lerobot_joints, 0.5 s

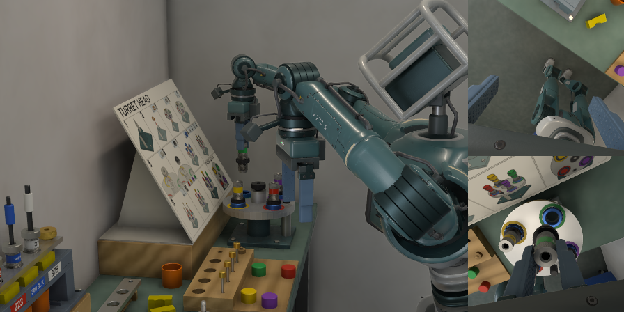R joints 115 56 -95 71 -81 109 -153, 501 -411 1231, 1 1 -100, -18 -98 -1, 25. L joints 159 71 -116 118 129 -115 71, 279 319 1294, 0 0 -100, 34 -94 0, 110. Torso joints 481. Base. Camera 152 1551 1670, 18 -96 -23, -98 -18 -1
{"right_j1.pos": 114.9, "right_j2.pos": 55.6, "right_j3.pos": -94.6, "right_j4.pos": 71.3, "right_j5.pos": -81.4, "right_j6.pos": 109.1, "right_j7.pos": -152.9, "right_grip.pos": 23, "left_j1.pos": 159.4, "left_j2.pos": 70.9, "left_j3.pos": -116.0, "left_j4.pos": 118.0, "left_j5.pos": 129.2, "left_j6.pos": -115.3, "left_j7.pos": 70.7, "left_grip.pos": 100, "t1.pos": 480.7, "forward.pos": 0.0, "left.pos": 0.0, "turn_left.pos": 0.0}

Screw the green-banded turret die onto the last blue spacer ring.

{"right_j1.pos": 110.7, "right_j2.pos": 59.1, "right_j3.pos": -95.0, "right_j4.pos": 74.5, "right_j5.pos": -82.8, "right_j6.pos": 104.6, "right_j7.pos": -155.6, "right_grip.pos": 14, "left_j1.pos": 159.4, "left_j2.pos": 71.0, "left_j3.pos": -116.0, "left_j4.pos": 118.0, "left_j5.pos": 129.1, "left_j6.pos": -115.3, "left_j7.pos": 70.7, "left_grip.pos": 100, "t1.pos": 480.8, "forward.pos": 0.0, "left.pos": 0.0, "turn_left.pos": 0.0}
